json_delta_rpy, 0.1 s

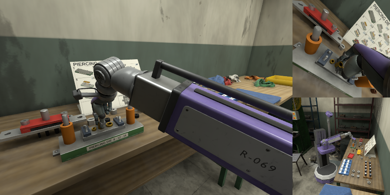R 315 573 68, 0 0 -100, 74 68 0, 15, tips 15 32 122, 24 62 123, 6 63 123, -9 30 74, -18 31 67. Base. Camera -104 337 323, 93 14 -33, 15 -99 0

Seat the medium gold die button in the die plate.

{"arm": {"position": {"x": 0.6, "y": -0.6, "z": -1.0}, "grip": 0.00}}
